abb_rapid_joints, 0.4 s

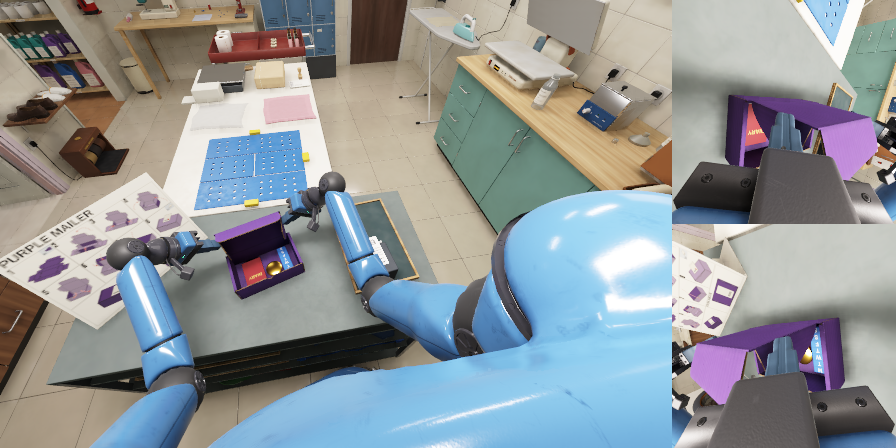R joints 2 22 91 39 -90 11, 621 -103 170, 31 62 -72, 4 -76 -65, 0. L joints 7 21 91 41 -93 8, 618 126 171, 32 -62 -72, -3 -76 65, 0. Torso joints 760. Base. Camera 91 -49 819, 55 -24 -80, -42 -91 -1
T_ROB_R: MoveAbsJ [1.7,21.7,90.9,38.7,-90.4,10.9], vmax, fine, tool0;
T_ROB_R: g_MoveTo 0.0;
T_ROB_L: MoveAbsJ [7.4,21.3,90.7,41.5,-92.6,7.8], vmax, fine, tool0;
T_ROB_L: g_MoveTo 0.0;
Set_torso [760.0];
Set_base [0.0,0.0,0.0];

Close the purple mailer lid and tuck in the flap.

T_ROB_R: MoveAbsJ [1.8,8.8,101.2,41.4,-77.2,-0.9], vmax, fine, tool0;
T_ROB_L: MoveAbsJ [8.3,8.6,100.8,45.0,-80.3,-4.7], vmax, fine, tool0;
T_ROB_L: g_MoveTo 0.4;
Set_base [-0.2,0.0,0.0];
